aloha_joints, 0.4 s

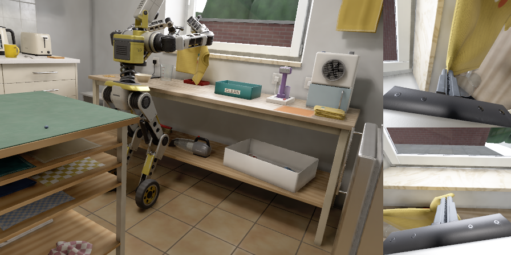R joints 100 24 -73 82 42 -75 42, 661 -98 1194, 91 1 -41, 11 -97 22, 3. L joints 102 26 -79 75 60 -77 -40, 660 137 1129, 74 1 -67, -67 -1 -74, 2. Torso joints 358. Base. Camera -1413 -1326 1121, 82 50 -28, 54 -84 8
[1.785, 0.450, -1.374, 1.305, 1.046, -1.352, -0.700, 0.02, 1.748, 0.414, -1.267, 1.431, 0.725, -1.302, 0.737, 0.03, 0.358, 0.000, 0.000, 0.000]

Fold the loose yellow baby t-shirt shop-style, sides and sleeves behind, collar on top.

[1.786, 0.450, -1.373, 1.304, 1.046, -1.352, -0.701, 0.00, 1.748, 0.414, -1.268, 1.433, 0.720, -1.301, 0.739, 0.01, 0.358, 0.000, 0.000, 0.000]
